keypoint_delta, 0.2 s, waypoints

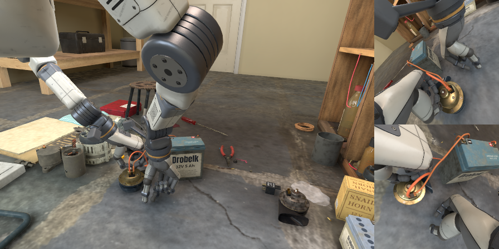R -85 414 490, -31 87 -37, 49 48 73, 10, tips 15 29 125, 15 64 125, 6 44 74, -10 40 66, -21 39 59. L -152 393 597, 5 100 2, -94 5 -33, 0, tips 18 -38 105, 20 -53 107, 6 -44 68, -10 -41 61, -21 -40 55. Camera 441, 1 37 93, 100 -4 0

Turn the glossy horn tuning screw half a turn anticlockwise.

R500500500502502503497498497t500500500i500500500m500500500l500500500 L499505500499499501500499499t500497499i500504499m500500502r500500501l500500500
